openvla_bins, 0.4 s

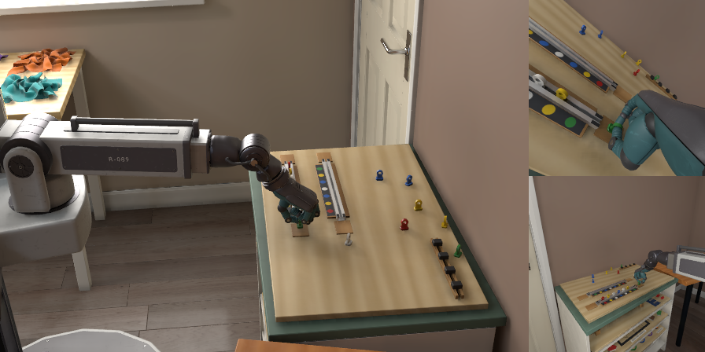R 84 117 1755, -3 86 51, 100 4 -1, 0, tips 17 41 104, 20 54 103, 7 33 70, -8 29 64, -17 31 57. Base. Camera 1793, -3 -87 -50

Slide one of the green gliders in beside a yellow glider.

128 129 130 127 128 129 0 128 128 128 128 128 128 128 128 128 128 128 128 128 128 128 128 128 128
